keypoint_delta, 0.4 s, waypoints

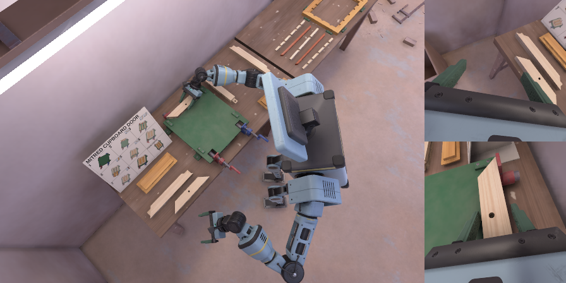R -212 1458 820, -50 67 -55, -74 0 67, 62. L -90 1356 89, -74 67 -8, -11 -1 99, 110. Base. Camera 2360, -3 93 37, 100 3 0

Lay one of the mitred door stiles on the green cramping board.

R500419499500500500500500500 L500500500 B500500500
